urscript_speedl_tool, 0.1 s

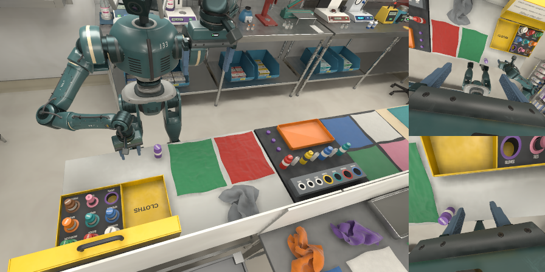R -224 815 520, 1 100 -5, -91 -1 -42, 57. L 48 342 521, 0 100 0, -95 0 -30, 110. Base. Camera 961, 10 77 63, 99 -13 0

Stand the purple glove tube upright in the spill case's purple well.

speedl(in_tool([-0.068, -0.189, -0.005, 0.03, 0.00, -0.12]), a=5) # right
rq_move(122) # right
speedl(in_tool([0.000, 0.000, 0.000, 0.00, 0.00, 0.00]), a=5) # left
rq_move(0) # left
set_base([0.000, 0.000, 0.00])
